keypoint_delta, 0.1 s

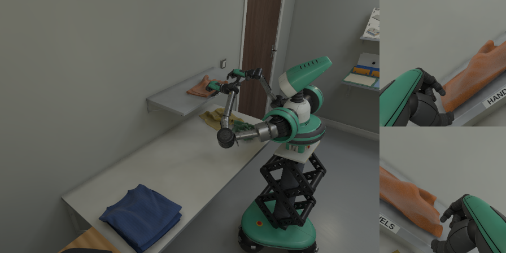R 283 769 1864, -50 79 35, -65 -61 45, 23, tips 14 18 125, 15 70 125, 7 44 74, -10 40 66, -21 39 60. L 122 768 1668, -42 79 44, 55 61 -57, 21, tips 14 -21 125, 15 -70 126, 6 -44 74, -10 -40 66, -22 -39 60. Base. Camera 1170, -1 53 85, 100 2 0

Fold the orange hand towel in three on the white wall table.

R486468512519510488521524487t501505500i500501500m500500500r500500500l501500499 L488468514514510484516522482t500497500i500500500m500500500r500500500l501500500 B500500500
